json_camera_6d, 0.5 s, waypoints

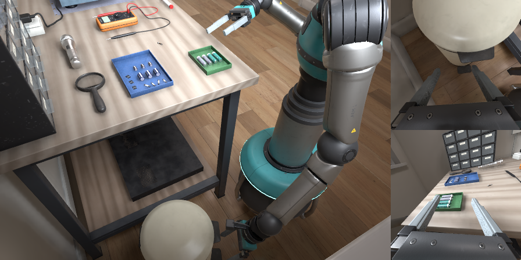R 75 -333 878, -74 61 -28, -57 -34 75, 80. L 100 393 875, -46 60 65, -1 -74 68, 80. Camera 1240, 0 -68 -73
{"right": {"position": [0.075, -0.333, 0.878], "rotation": [-0.361, -0.712, -0.603, -0.569, -0.344, 0.747], "gripper": 0.080}, "left": {"position": [0.100, 0.393, 0.875], "rotation": [-0.888, -0.306, -0.343, -0.007, -0.737, 0.676], "gripper": 0.080}}

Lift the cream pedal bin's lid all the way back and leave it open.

{"right": {"position": [0.075, -0.332, 0.878], "rotation": [-0.361, -0.712, -0.603, -0.569, -0.344, 0.747], "gripper": 0.080}, "left": {"position": [0.082, 0.391, 0.869], "rotation": [-0.885, -0.308, -0.349, -0.008, -0.741, 0.672], "gripper": 0.080}}
